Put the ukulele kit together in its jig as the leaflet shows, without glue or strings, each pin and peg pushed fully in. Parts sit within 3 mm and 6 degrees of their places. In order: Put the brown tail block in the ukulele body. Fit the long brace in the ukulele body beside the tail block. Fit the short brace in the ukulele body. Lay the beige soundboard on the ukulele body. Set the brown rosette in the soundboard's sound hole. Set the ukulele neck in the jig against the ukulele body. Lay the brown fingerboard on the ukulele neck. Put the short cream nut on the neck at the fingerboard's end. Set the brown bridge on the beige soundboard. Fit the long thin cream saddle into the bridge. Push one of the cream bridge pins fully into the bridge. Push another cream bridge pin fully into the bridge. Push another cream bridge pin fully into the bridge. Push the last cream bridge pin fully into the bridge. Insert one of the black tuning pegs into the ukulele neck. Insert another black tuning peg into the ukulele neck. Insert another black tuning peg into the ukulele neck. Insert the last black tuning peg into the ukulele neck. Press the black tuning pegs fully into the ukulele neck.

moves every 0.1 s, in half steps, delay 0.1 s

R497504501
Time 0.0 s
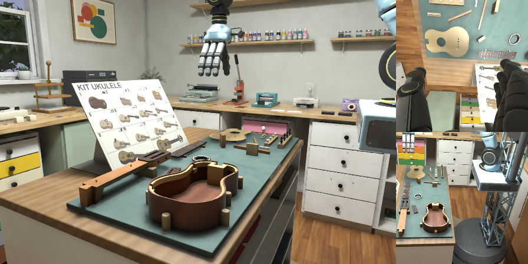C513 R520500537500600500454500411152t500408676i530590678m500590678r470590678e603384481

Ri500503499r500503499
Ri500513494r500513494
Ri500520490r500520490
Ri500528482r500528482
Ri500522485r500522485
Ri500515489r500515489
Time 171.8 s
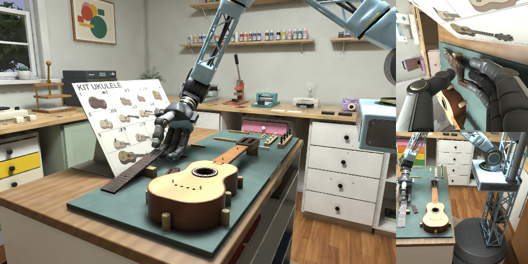C513 R474557456463559428527581552027t500474676i530524678m500524678r470524678e549419479

R511430514506514496500
R501436485514528494500
R495452466520540492500
R495466457524548492500
R498468459527550491500
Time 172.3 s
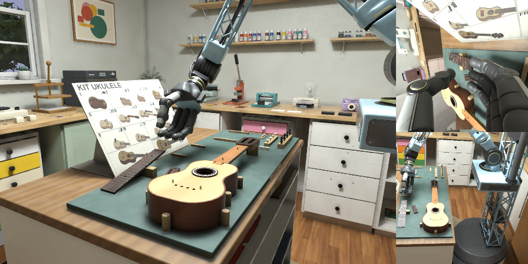C513 R476542458453566441539575553027t500474676i530524678m500524678r470524678e561402470

R498472459528548489500
R496472455529548488500
R494476450526550484500
R490478448524550483500
R487484455519544485500
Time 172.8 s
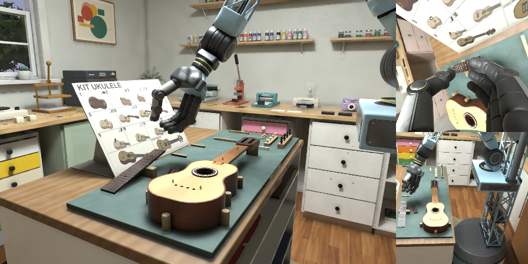C513 R476535447443580481567559545027t500474676i530524678m500524678r470524678e577387448

R484494461514538485500
R483498467513536484500
R481504463511540479500
R478512455508544475500
R475522456505548473500
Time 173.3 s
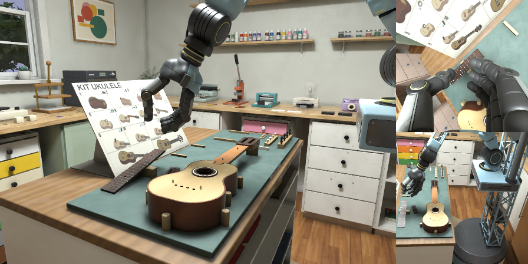C513 R473533438453588511587543524027t500474676i530524678m500524678r470524678e577386446

R475526465500548473500
R475526469498548472500
R475528474497546471500
R476528477495544470500
R479528480490542470500e448544492
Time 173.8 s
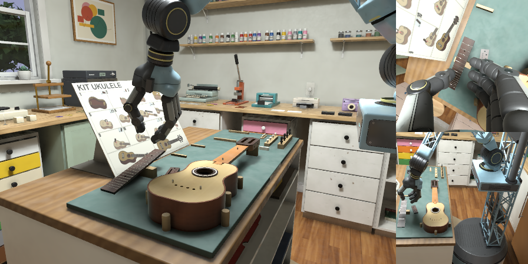C513 R469538429484595525597520485027t500474676i530524678m500524678r470524678e559398444

R479526480488542471500e452546498
R480526483487538473500
R484518492491524482500
hold
hold
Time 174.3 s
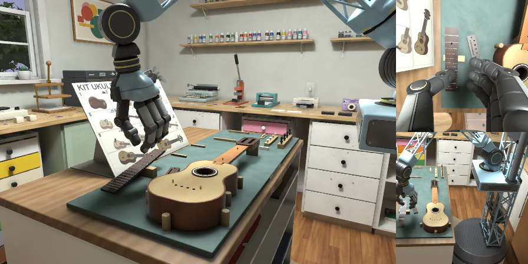C513 R465543424514597517588496454027t500474676i530524678m500524678r470524678e544413445

R499504502
hold
hold
hold
R496504503
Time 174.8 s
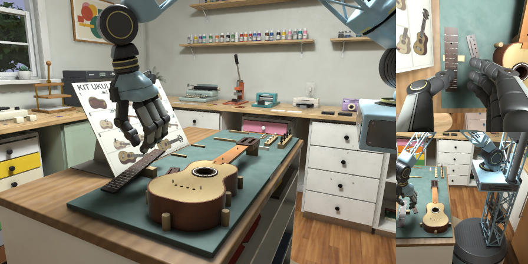C513 R466543424514597517588495453027t500474676i530524678m500524678r470524678e543414445

hold
hold
hold
Rt500497501i500505502m500503501r500505502
Rt500482506i500523504m500519505r500523504
Rt500457506i500557503m500542505r500557503
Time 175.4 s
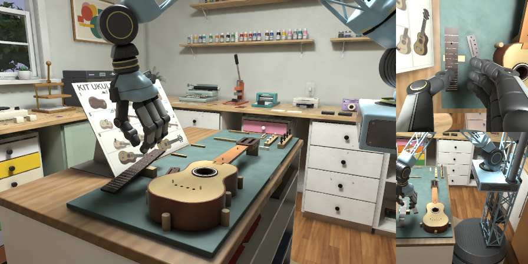C513 R465544424514597517588495453029t500473676i530526679m500525679r470526679e543414445

Rt500441500i500580488m500552501r500580488
Rt500448495i500571480m500549495r500571480
Rt500466493i500542481m500531494r500542481
Rt500484495i500518489r500518489
Ri500512491r500513490
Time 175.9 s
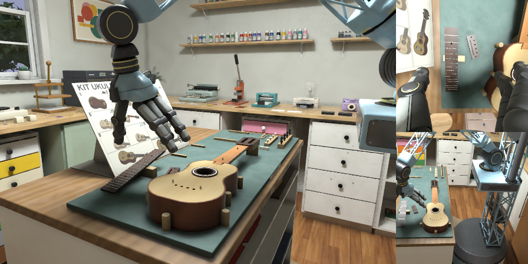C513 R465544424514597517588495453152t500411677i530613666m500588679r470614666e543414445

Ri500510492r500510492
R497506501t500502500m500497500
R496510504t500506500m500493500
R493514505t500510500m500490500
R492516507t500510499m500490499
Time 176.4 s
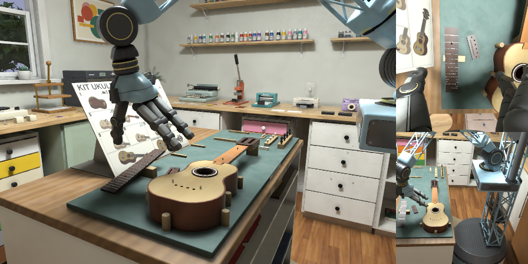C513 R465544425514597517588495453149t500412677i530624657m500585679r470624657e543414445

R490518506t500509499m500490499
R489520508t500508499m500490499
R489522508t500507500m500489500
R488524510t500507500m500489500
R488522510t500507500m500489501
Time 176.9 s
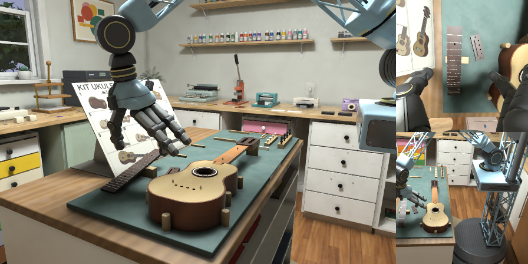C513 R463549426514597517588495453120t500425676i530624657m500568678r470625657e540417446

R488522510t500507499m500488500
R491524509t500508500m500488500
R492524507t500508500m500488500
R492522507t500509500m500489498
R490520506t500509500m500489493
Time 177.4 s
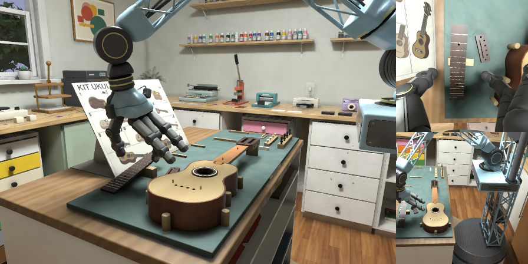C513 R461554428514597517588495453093t500435676i530624657m500551678r470625657e538421447

R492520507t500509500m500489488
R493520505t500510500m500489485
R494518504t500510500m500496493
R494516504t500509497m500496493
R496514503t500510492
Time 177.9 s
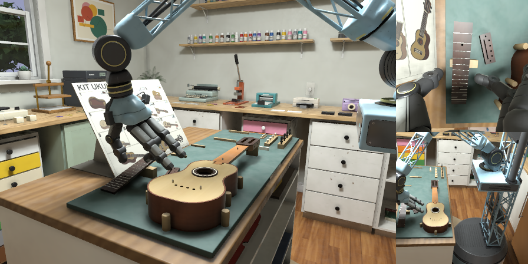C513 R460558429514597517588495453065t500448676i530624657m500536663r470625657e536424447

R497514501t500511487
R497514501t500511484m500500499
R497514501t500507494i500499501m500498499r500499501
R499512502t500501503i500495504m500494498r500495504
R499510502t500497503i500501500m500501500r500501500
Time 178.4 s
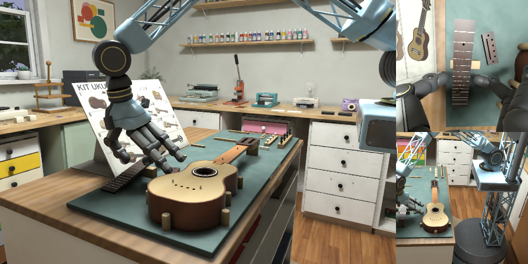C513 R460561429514597517588495453046t500463661i530624657m500533660r470624657e534425447

Rt500501496m500502501r500501499
hold
Rt500502496
hold
Rt500500499
hold
hold
R498502499
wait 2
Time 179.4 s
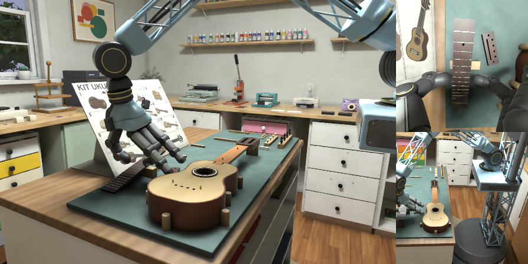C513 R460561429514598517588495453046t500464658i530625657m500534660r470624657e534426447

R497504501
hold
R497506501
R497518501
R497530501
R496528500
hold
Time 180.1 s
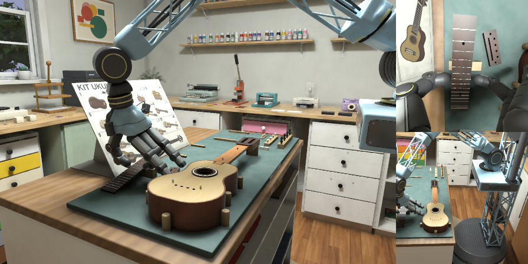C513 R460565429514597517588495453046t500464658i530625657m500534660r470624657e533427447

hold
R499502502
Rm500498500
Rt500504500m500495500
hold
Rm500495500
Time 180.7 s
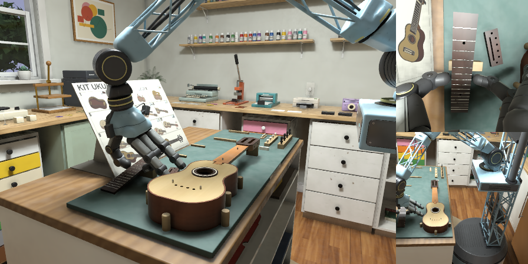C513 R460565429514598517588495453042t500465658i530625657m500531660r470624657e533428447

Rt500504500m500495500
Rt500505500m500495500
Rt500500499m500499500
Rt500502499i500498502m500496498r500498502
Ri500494505m500495497r500494505
R497500501t500503499i500493506m500494498r500493506
R497496501t500503499i500492506r500493506
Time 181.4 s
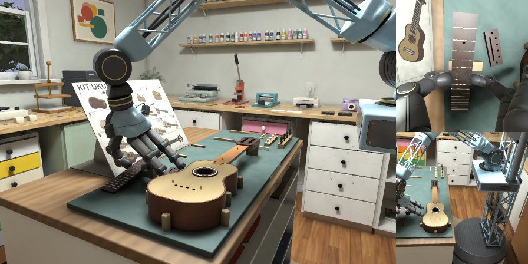C513 R460565429514598517588495453035t500469658i530623658m500527660r470623659e533428447

R497490501i500493505r500494505
R497486501t500504499i500494504
R497480501t500505498i500495504m500495498
R497480501t500506498i500495504m500494498r500497502
R497488501i500494504m500492497r500497502
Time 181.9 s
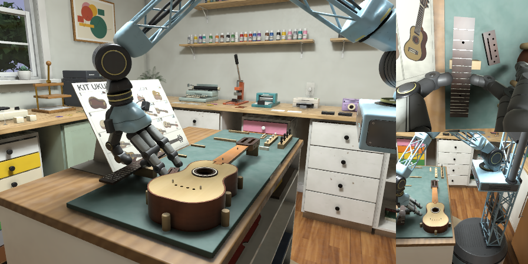C513 R460562429514598517588496453033t500469658i530613666m500525660r470615665e534426447

Rt500506498i500494504m500491497r500496503
Rt500507498i500495503m500490496r500495503
Ri500494503m500489495r500495503
R499498502t500508497i500494503m500488495r500496503
R504476502t500509496i500494503m500487494r500494503
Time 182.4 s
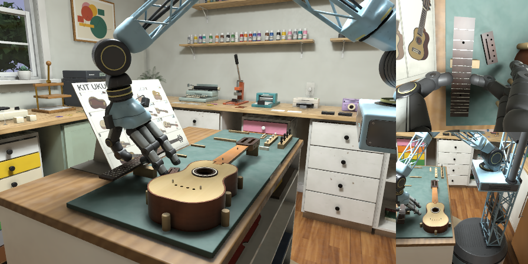C513 R460560429514598517588495453032t500470658i530605671m500526660r470608670e535425447

R513452502i500494503
R531442505499500502500i500494503r500498501
R555450507497500501500r500495502
R572464509497500501500r500494503
R580476509497500501500i500498501r500495503
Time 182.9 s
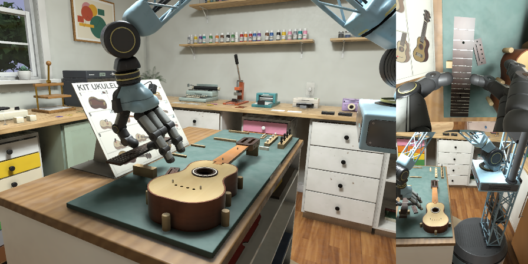C513 R466549430513598517588496453032t500470658i530596675m500526660r470603672e543415449

R583488508r500495502
R583496508497500501500
R584500511
R586500512496500498500
R585502509496500498500
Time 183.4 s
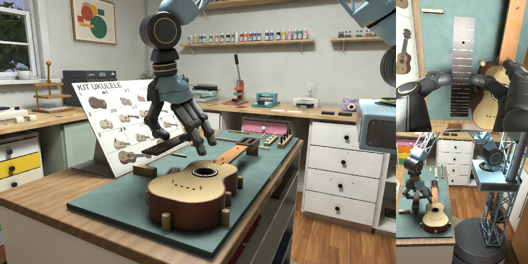C513 R488546432511598515589497454032t500470658i530595676m500526660r470595676e557401451

R585504509496500500500
R583504508e573446485
R585506509497500501500
R581514508
R578524510497498501500
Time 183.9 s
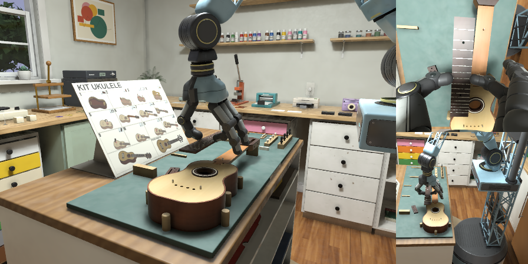C513 R510546435510599513589497454032t500470658i530595676m500526660r470595676e571391451

R556534508
R533538506
R511528501
R502512501
hold
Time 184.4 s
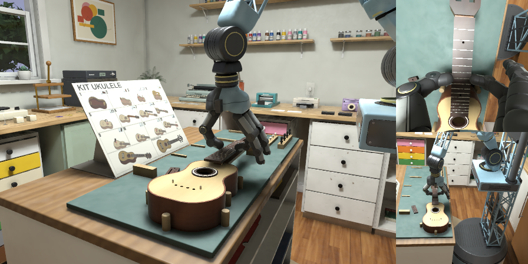C513 R523553436509599511589497455032t500470658i530595676m500526660r470595676e573389451

hold
hold
R497508501
R499510502502500501500
R499512502
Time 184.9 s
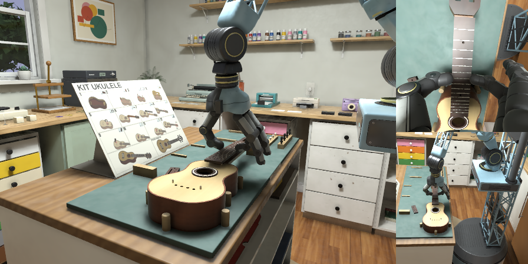C513 R523553436509599511589497455032t500470658i530595676m500526660r470595676e573389451

R499508502
R497506501
hold
R496506500
R497506501
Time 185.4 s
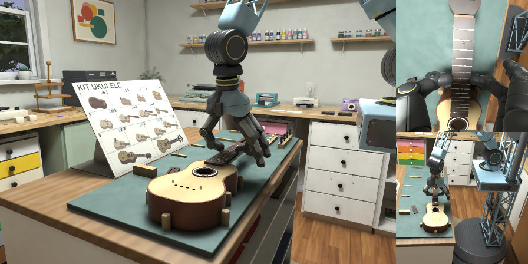C513 R523554436508599512589498455032t500470658i530595676m500526660r470595676e572390450

R499502502
R497502501
R497504501
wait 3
R497500501
R497498501
R497498501
hold
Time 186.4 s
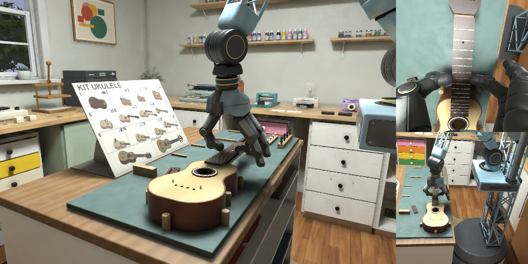C513 R523554436508599512589498455032t500470658i530595676m500526660r470595676e572389450

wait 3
R497504501
R498506504
R498508504
hold
R496506498
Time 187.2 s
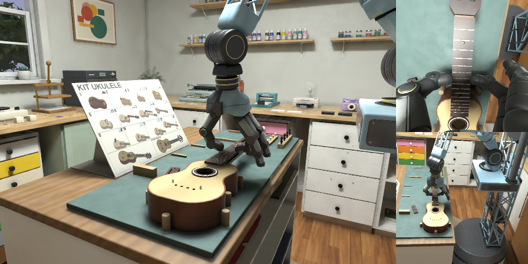C513 R523554437509599512589498455032t500470658i530595676m500526660r470595676e572390450

hold
R497504501
hold
hold
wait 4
R497496501
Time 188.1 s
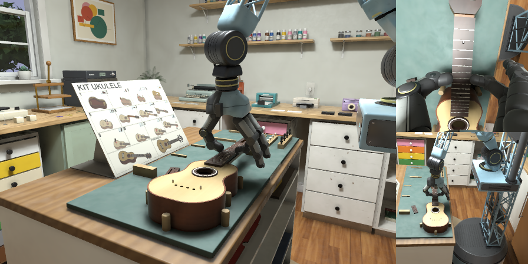C513 R523555436509599512589498455032t500470658i530595676m500526660r470595676e572390450

R497492501
hold
R499500502
hold
hold
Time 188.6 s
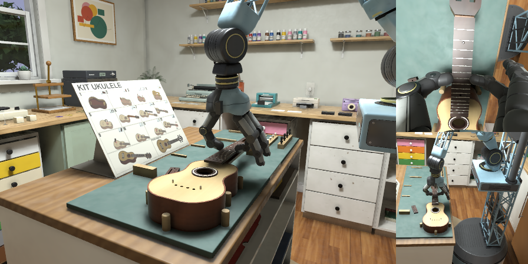C513 R523553437508599512589498455032t500470658i530595676m500526660r470595676e573389450

hold
R497504501
R497508501500502500500
R497508501
R499508502500500500500
R497506501
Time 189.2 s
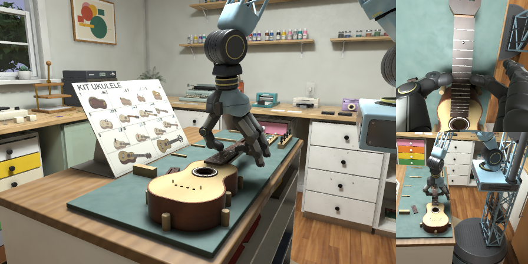C513 R523554436509599512589498454032t500470658i530595676m500526660r470595676e572390450

R498506499
hold
R497504501
R497506501
R497508501
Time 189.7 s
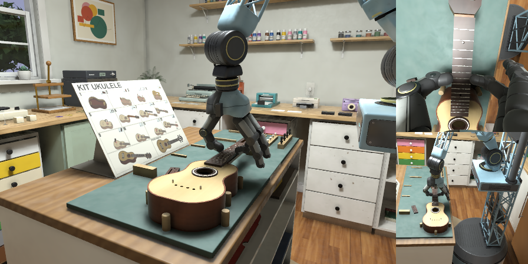C513 R523555436508599512589498454032t500470658i530595676m500526660r470595676e572390450

Rm500487495
R499506502
hold
hold
hold
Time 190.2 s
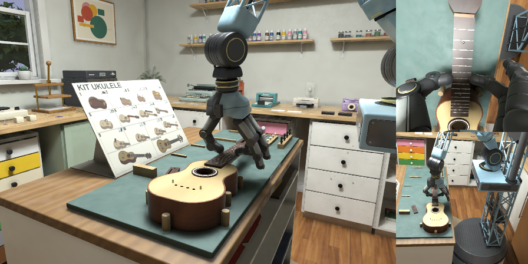C513 R523556436508599512589498454032t500470658i530595676m500526660r470595676e571390450

R497504501t500507497m500490496
Rt500502499m500497499
Rt500499500m500501500
hold
Rt500498500
Rt500498500m500502500
Rt500496500m500504500
Ri500507497m500505500r500507497
Ri500517491r500518490
Rt500499500i500523486r500520489
Ri500520487r500518488
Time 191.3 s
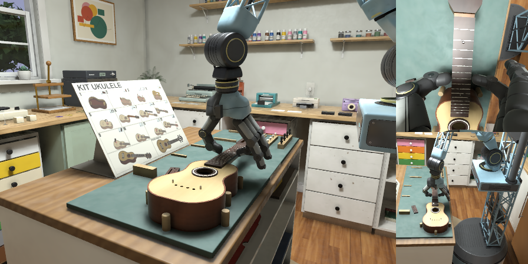C513 R523556436508599512589498454041t500466658i530601674m500531661r470601673e571390450

Ri500513490r500514490
Ri500508493r500509492
Ri500505496r500506495
Rr500503497
hold
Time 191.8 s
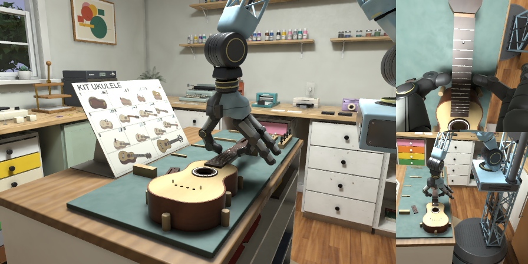C513 R523556436508599512589498454042t500466658i530623658m500532661r470622659e571390450

Rr500501499
R497498501
R499480502
R499462502
R499454502
R498460499
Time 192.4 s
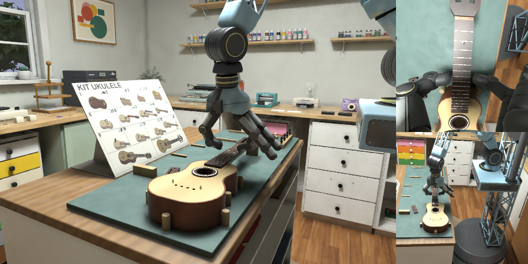C513 R523552437508599512589498454042t500466658i530624657m500532661r470624657e574388450

R496478500
R497494501
hold
hold
hold
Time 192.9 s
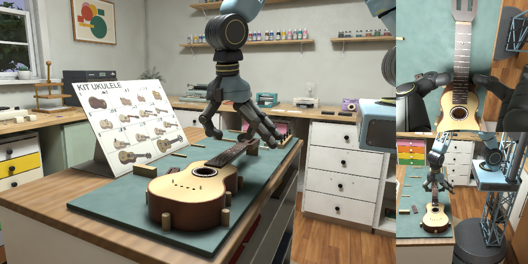C513 R523546437508599512589498454042t500466658i530624657m500532661r470624657e579386450

Rt500494507m500507506
Rt500478517m500525516
Rt500457519m500545518
Rt500450512m500550511
Rt500465504
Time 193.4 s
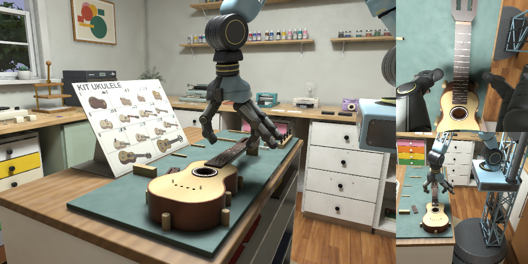C513 R523546436508599512589498454103t500439677i530624657m500565679r470624657e579386450

Rt500482499m500517498
Rt500491498
hold
R500502504500506500500t500498499m500498500
R512504524500534500500t500504499m500494500
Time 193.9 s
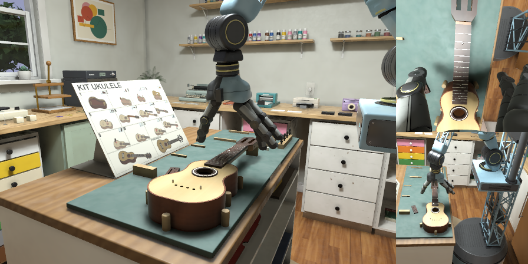C513 R523546436508599512589498454152t500408676i530624657m500591678r470624657e579386450

R526504547497564501500t500508499m500491500
R533506559496582503500t500510499m500490500
R534504562496586503500t500510500m500490500
R535504563497586501500t500509500m500490500
R535504563499586502500t500508500m500489500
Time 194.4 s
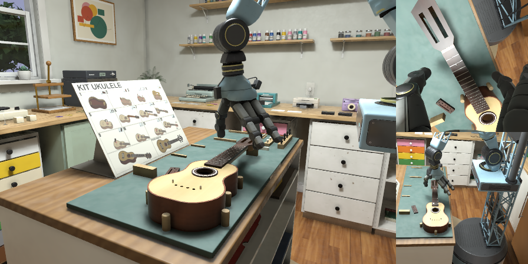C513 R531546448512599504546498411133t500420676i530624657m500577678r470624657e583384453

R535506563498586504500t500506500m500489500
R536506561500584504500t500506500m500489500
R535504563500584504500t500506500m500489500
R536504561501584503500t500507499m500488500
R536504561501586503500t500508499m500488500
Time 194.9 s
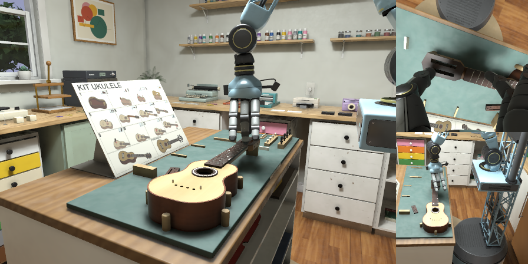C513 R540547464508600495471498404107t500430677i530624657m500560678r470624657e590382457

R536506561503586504500t500509499m500488500
R536506561503584504500t500509500m500489500
R537506559504584502500t500509500m500488500
R537504559504584502500t500509500m500488500
R535504558504586502500t500510500m500488500
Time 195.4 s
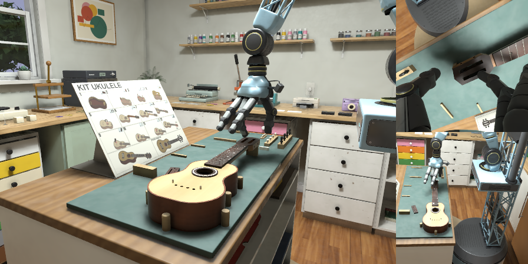C513 R550548479500600494412497452078t500441676i530624657m500543678r470624657e596380459

R535506558506586501500t500509500m500495500e529486479
R535508560506584501500t500510500m500495500e522488478
R533514559504584500500t500511500
R535524558505582498500t500512500
R529546548505566498500t500512500
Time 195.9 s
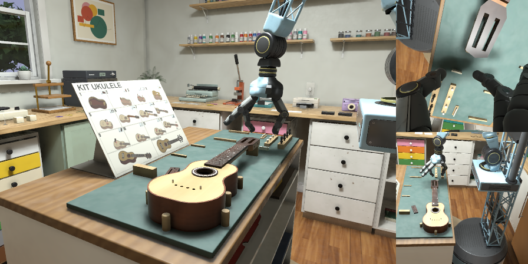C513 R559549494496600499404496527055t500455676i530624657m500534678r470624657e597379459

R520562532504548497500t500502500m500495499r500499501
R511564519503526499500t500501500m500500499r500501500
R501550507t500502500m500501500
R500528500m500498500r500499500
R498512499t500508498i500497502m500491498r500496503
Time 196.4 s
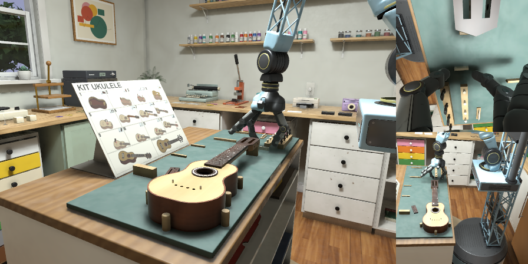C513 R563562501497600502416496554047t500461676i530624657m500532678r470625657e586386468

Rt500502500i500500499m500501500r500501499
Rt500501500i500501499r500503497
R497504501r500503497
R497518501500496500500r500505496
R496530503500494500500r500503497
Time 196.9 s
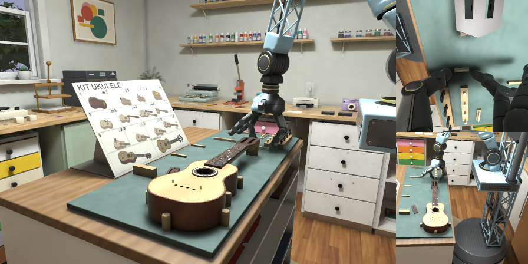C513 R563563500497600502416496554044t500465676i530625657m500532678r470619662e585387469

R496524503500494500500r500503497
Rr500505496
Rr500503497
R497506501r500507494
Rt500501500m500499500
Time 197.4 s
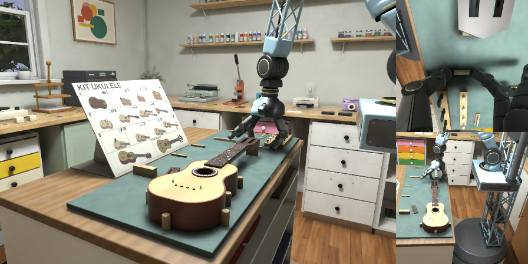C513 R562566500497600502414496551044t500465675i530625657m500533678r470619662e583389472

Rt500504500m500496500
hold
Rm500496500
Rt500504500m500496500
Rt500504500m500496500
